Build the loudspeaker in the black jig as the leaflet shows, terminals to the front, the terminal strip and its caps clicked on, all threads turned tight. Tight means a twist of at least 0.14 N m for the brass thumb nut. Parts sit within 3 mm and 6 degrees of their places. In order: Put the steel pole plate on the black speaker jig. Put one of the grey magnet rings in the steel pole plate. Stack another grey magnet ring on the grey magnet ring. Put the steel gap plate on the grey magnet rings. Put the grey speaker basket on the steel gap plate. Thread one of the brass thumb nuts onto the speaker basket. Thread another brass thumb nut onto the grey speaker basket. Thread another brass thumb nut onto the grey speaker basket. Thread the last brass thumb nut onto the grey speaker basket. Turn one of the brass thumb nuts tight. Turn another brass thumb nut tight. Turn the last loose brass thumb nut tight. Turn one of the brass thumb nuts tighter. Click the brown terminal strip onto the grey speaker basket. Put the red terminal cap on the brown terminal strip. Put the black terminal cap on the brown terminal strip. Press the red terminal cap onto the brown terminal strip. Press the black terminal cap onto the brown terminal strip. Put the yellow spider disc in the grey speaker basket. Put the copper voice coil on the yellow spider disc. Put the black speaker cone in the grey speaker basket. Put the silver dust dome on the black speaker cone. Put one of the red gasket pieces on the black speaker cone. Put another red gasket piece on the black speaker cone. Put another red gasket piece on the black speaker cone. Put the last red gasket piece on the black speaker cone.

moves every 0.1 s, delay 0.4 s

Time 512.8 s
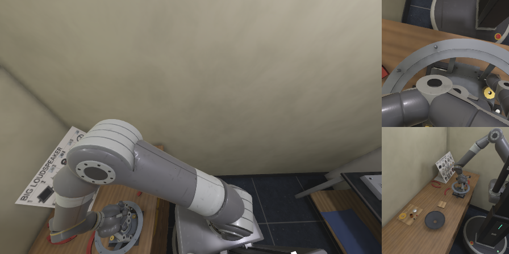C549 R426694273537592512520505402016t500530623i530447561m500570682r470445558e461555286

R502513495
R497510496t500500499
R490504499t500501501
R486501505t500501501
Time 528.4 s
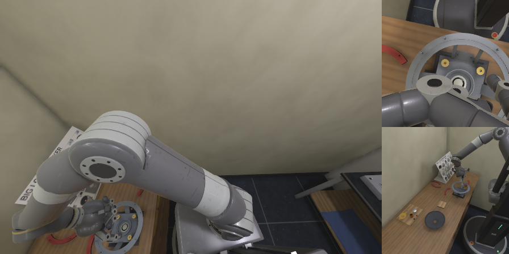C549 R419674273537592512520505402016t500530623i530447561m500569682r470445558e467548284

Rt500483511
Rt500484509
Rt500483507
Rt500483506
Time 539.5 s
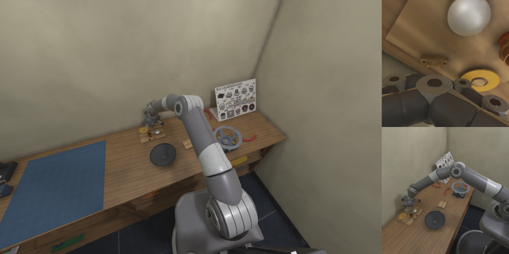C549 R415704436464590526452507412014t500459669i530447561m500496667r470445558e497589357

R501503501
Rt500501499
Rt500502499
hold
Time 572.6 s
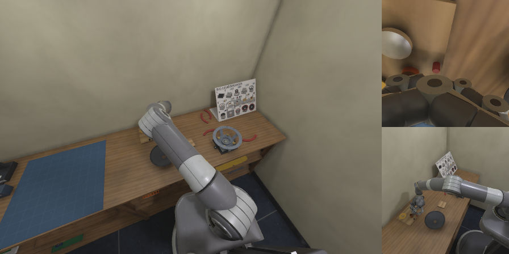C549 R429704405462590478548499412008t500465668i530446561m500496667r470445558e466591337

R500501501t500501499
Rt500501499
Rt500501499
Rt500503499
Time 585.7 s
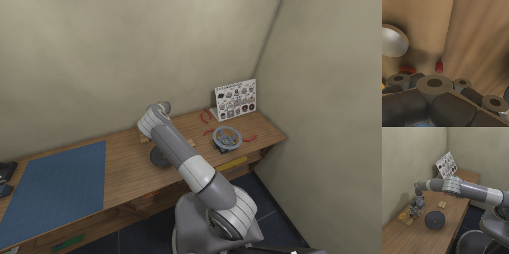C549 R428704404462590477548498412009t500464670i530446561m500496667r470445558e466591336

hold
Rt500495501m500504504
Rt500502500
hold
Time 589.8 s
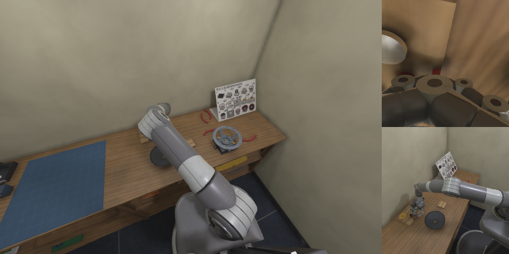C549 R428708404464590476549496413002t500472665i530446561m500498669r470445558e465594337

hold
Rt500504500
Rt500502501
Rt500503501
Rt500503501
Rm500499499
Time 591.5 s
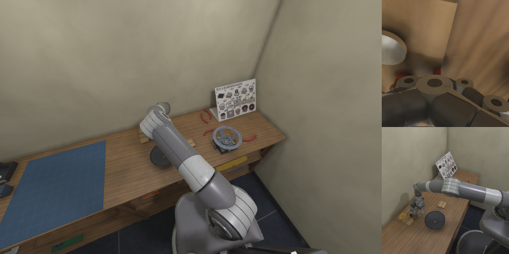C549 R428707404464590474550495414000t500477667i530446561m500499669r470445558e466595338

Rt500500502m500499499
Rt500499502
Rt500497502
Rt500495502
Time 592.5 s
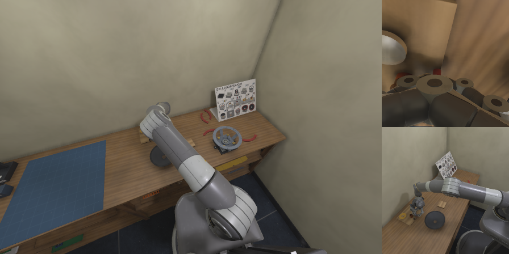C549 R428707404464590474550495414002t500473671i530446561m500499669r470445558e466595338

hold
Rt500497500m500502501
Rt500501499m500503501
hold
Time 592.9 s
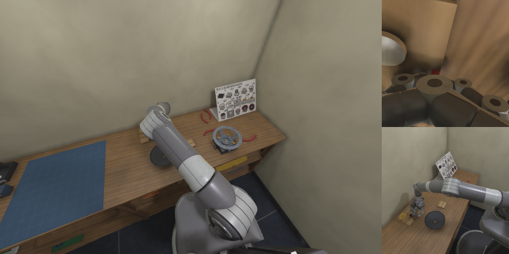C549 R428708404464590474550495414004t500469671i530446561m500497668r470445558e466595338

Rm500501500
Rt500502499m500499500
Rt500502499
Rt500502499
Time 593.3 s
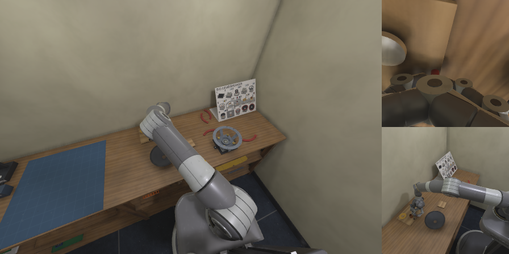C549 R428708404464590474550495414006t500470670i530446561m500499669r470445558e466595338

Rt500502499
Rt500502499
Rm500499499
Rt500502499
Rt500503499
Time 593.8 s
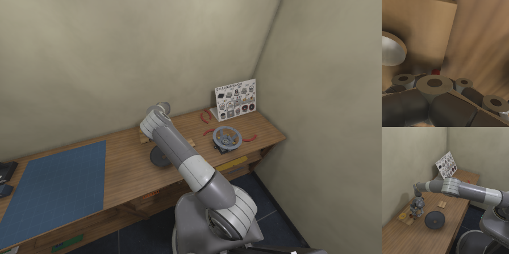C549 R428708404464590474550495414004t500471669i530446561m500499669r470445558e466595338

Rt500503499m500499499
Rt500506499
hold
Rt500506499
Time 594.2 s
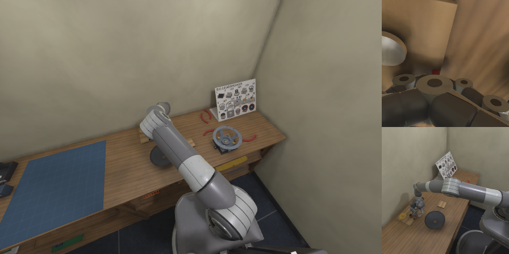C549 R428708404464590474550495414002t500472668i530446561m500498669r470445558e466595338

Rt500506499m500497499
Rm500498499
Rt500505498m500497499
hold
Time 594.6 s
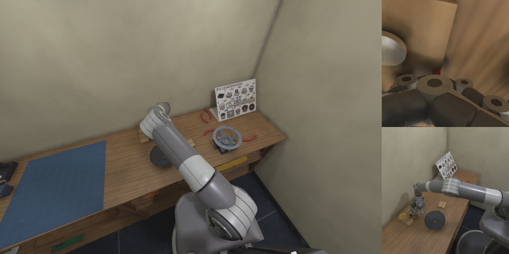C549 R428708404464590474550495414000t500476668i530446561m500499669r470445558e466595338

hold
hold
Rt500498500
Rt500498500
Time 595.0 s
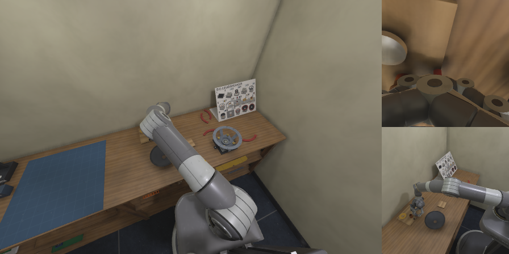C549 R428707404464590474550495414000t500478668i530446561m500500670r470445558e466595338

hold
Rm500498499
R500500500
R500498500t500500499
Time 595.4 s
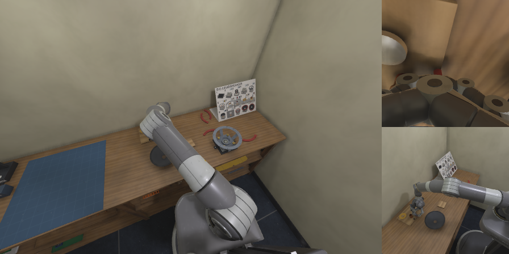C549 R428707404464590474550495414001t500476668i530446561m500500670r470445558e466595338

R500497500
hold
Rt500499500m500498499
R500499500
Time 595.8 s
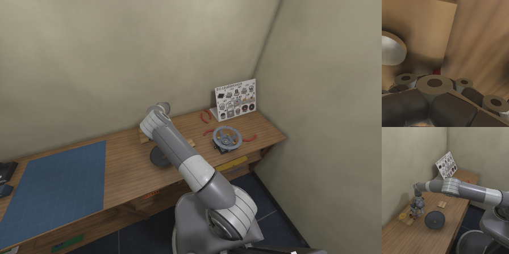C549 R428707404464590474550495414001t500475668i530446561m500498669r470445558e466595338

hold
hold
hold
R500497500
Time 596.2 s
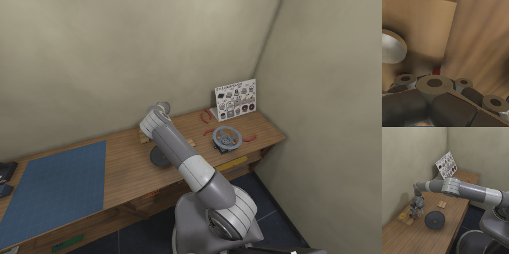C549 R428707404464590474550495414000t500474667i530446561m500497669r470445558e466594338

R500494500
R500495500
hold
hold
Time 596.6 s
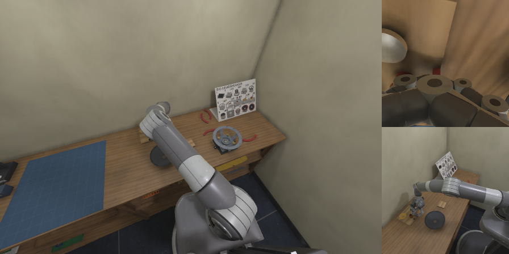C549 R428706404464590474550495414000t500474668i530446561m500497668r470445558e466594338

hold
hold
Rt500491505m500499499
Rt500488506
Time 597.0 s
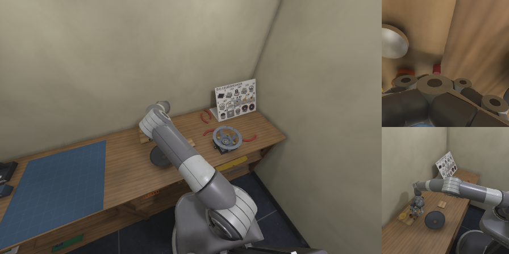C549 R428705404464590474550495414000t500474668i530446561m500497668r470445558e466593338

Rt500489506
Rt500493503
Rt500497501
Rt500501500
Rt500504498
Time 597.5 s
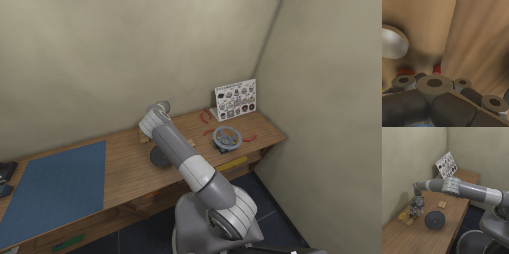C549 R428705404464590474550495414009t500464673i530446561m500496668r470445558e466593338

Rt500504497
hold
Rt500502497
Rt500503497
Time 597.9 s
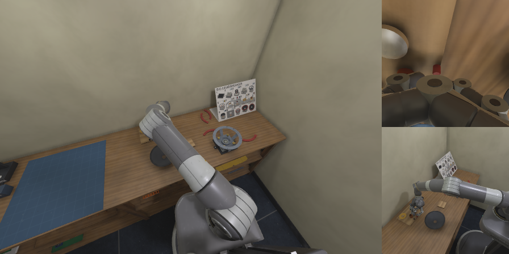C549 R428705404464590474550495414009t500464672i530446561m500496668r470445558e466593338

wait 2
R500502497502501501500
R500504495504502502500
R499505495503502502500
R499505497
R500504500
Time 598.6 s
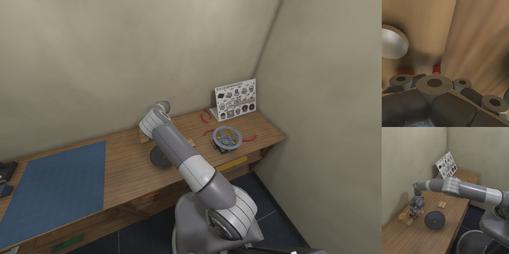C549 R428706403463590476549497413004t500469668i530446561m500496668r470445558e466592337

R500503501
Rt500499501
R499500502
hold
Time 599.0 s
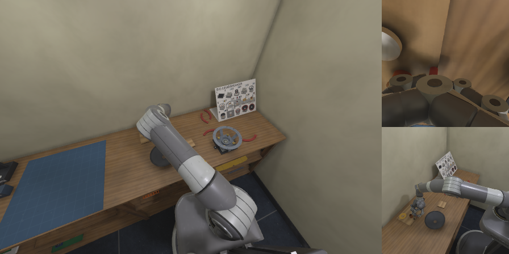C549 R428708402462590478548499412004t500469668i530446561m500496668r470445558e465591335

hold
hold
Rt500493501
Rt500501500
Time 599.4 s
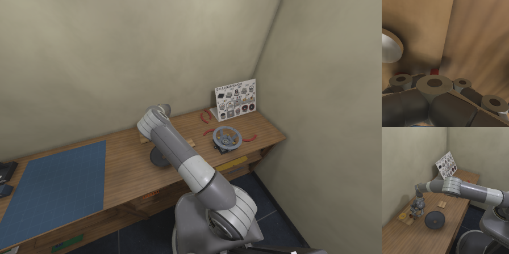C549 R427708403462590478548499412005t500468669i530446561m500496668r470445558e465592336

Rt500502499
hold
hold
hold
hold
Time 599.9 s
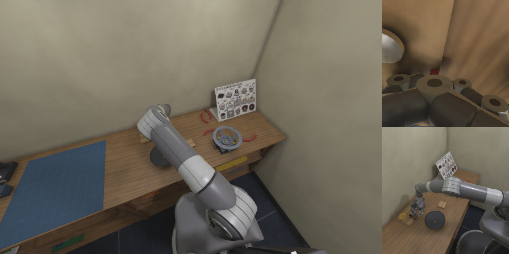C549 R427708403462590478548499412006t500467669i530446561m500496668r470445558e465592336

hold
hold
Rt500504500
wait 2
Rt500504498m500500499
Rt500504496
Rt500502497m500499498
Rt500501497m500497497
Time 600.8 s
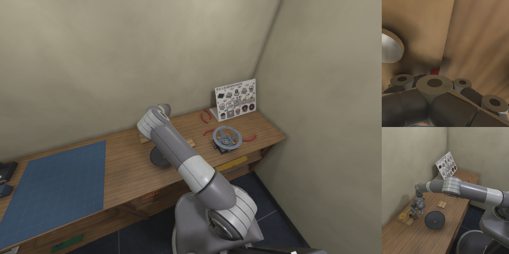C549 R427708403462590478548499412002t500471668i530446561m500496668r470445558e465592336

Rt500501496m500496497
Rt500501497m500496498
hold
hold
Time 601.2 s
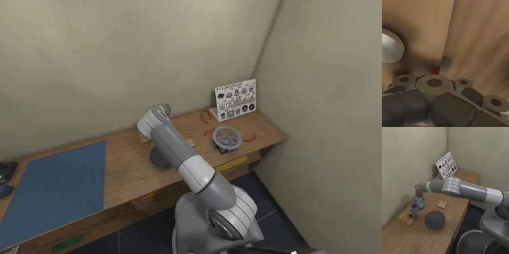C549 R427708403462590478548499412000t500473666i530446561m500497667r470445558e465592336

hold
R500499500
R500498499t500498508m500500501
R500497499t500506503
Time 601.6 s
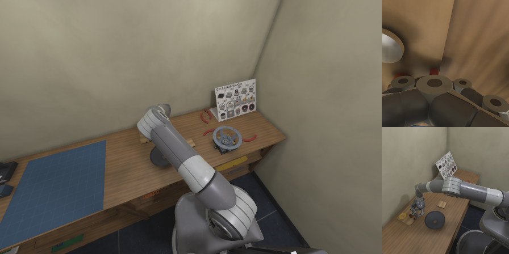C549 R427708403462590478548499412000t500473664i530446561m500495666r470445558e465592336

R500497500t500511497
R501498500t500504497
Rt500499498m500496497
R500499500m500492494
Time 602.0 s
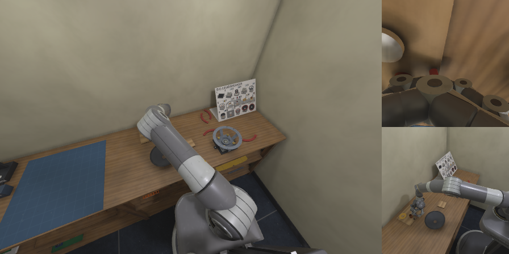C549 R427707403462590478548499412001t500471667i530446561m500496667r470445558e465591336

Rm500490492
Rm500490492
Rm500491494
Rm500494498
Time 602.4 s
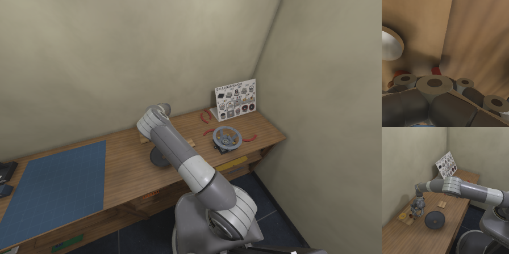C549 R427707403462590478548499412001t500474665i530446561m500498668r470445558e465591336

Rm500504503
R501500501m500504503
R502500502m500504503
R502501503t500502498m500504502
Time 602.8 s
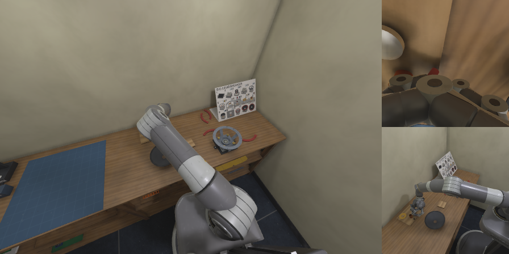C549 R427707403462590478548499412000t500469667i530446561m500491662r470445558e465591336

R502501503m500503502
R502500503
R502500502t500499499m500499500
hold
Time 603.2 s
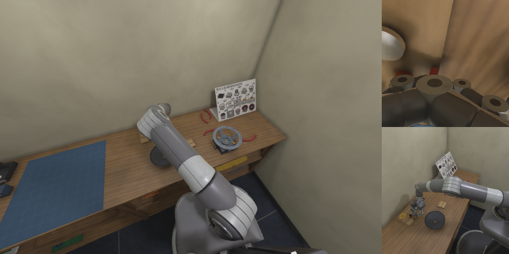C549 R428707403462590478548499412000t500472665i530446561m500496666r470445558e465591336

R501500501
hold
hold
hold
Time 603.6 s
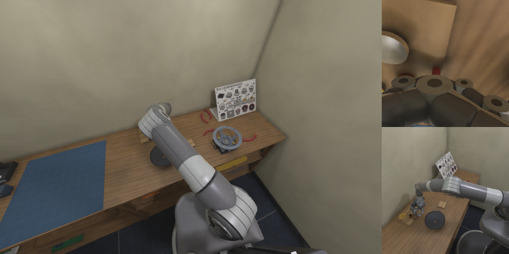C549 R429707405462590478548499412001t500472663i530446561m500497667r470445558e466592337

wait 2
R500497499
R500495499
R500496500
hold
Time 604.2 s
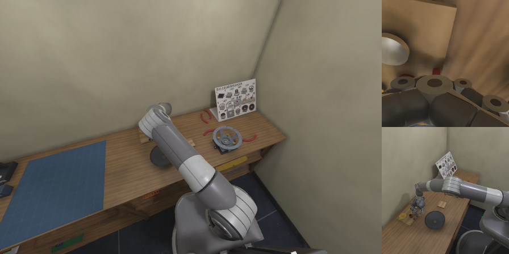C549 R429707405462590478548499412001t500472664i530446561m500496667r470445558e466592337

hold
hold
Rm500504502
hold
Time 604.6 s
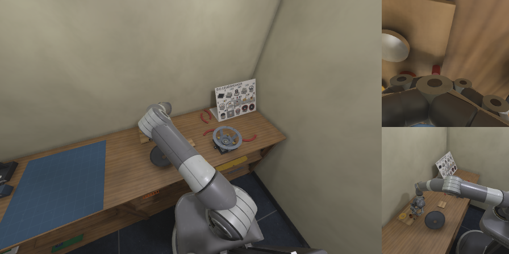C549 R429706405462590478548499412001t500472663i530446561m500496667r470445558e466591337

Rm500504502
Rm500503502
hold
Rm500502502
hold
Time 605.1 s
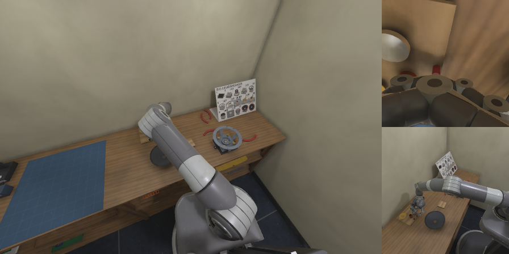C549 R429706405462590478548499412004t500472664i530446561m500500669r470445558e466591337

Rm500502501
Rm500502501
hold
Rm500501501
hold
R500500500m500501501
R499501501499497499500
R498502501497494498500m500501501
R498502502497493497500
R499502501497494498500m500501501
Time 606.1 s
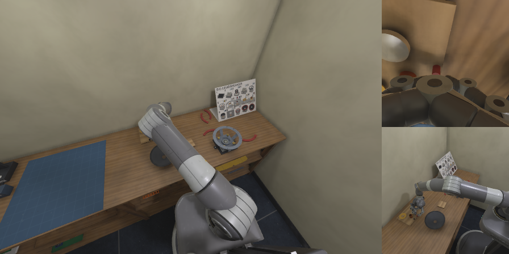C549 R429706405462590478548499412009t500472663i530446561m500505672r470445558e466591337

R499500500498496499500
Rm500501501
hold
Rm500501501
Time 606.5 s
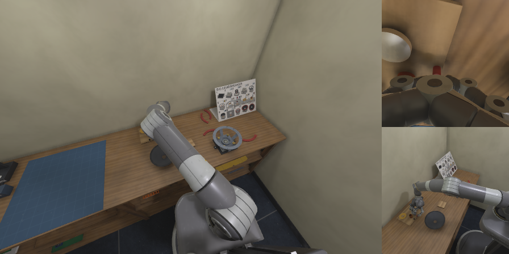C549 R428706405467590471556494417010t500472663i530446561m500506673r470445558e467597340

hold
Rm500501501
hold
Rm500501501
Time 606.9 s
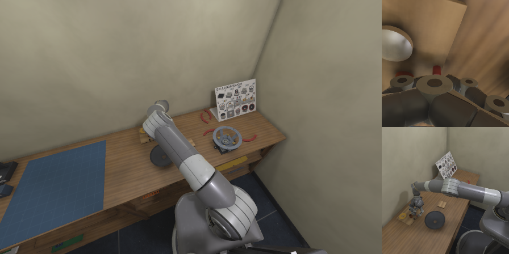C549 R428706405468590470557493418013t500472663i530446561m500508676r470445558e467597340

hold
Rm500501501
R501500500
R501502500m500501501
R500504500
R500505500499500499500m500501501
R501505500499499499500
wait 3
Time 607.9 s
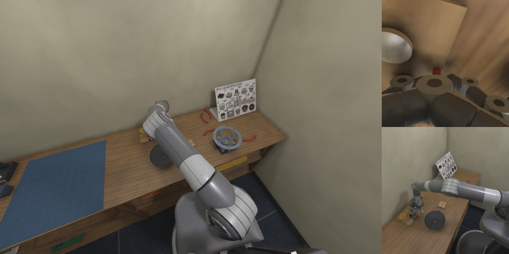C549 R428708405468590470557493418014t500472663i530446561m500510677r470445558e467599341

Rm500495498
hold
R500500500m500495498
Rm500495498
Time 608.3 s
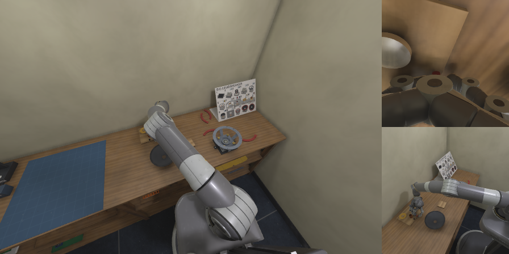C549 R428709405469590469558492419015t500472663i530446561m500510678r470445558e468600341

Rm500495498
Rm500495498
Rm500497498
Rm500497498
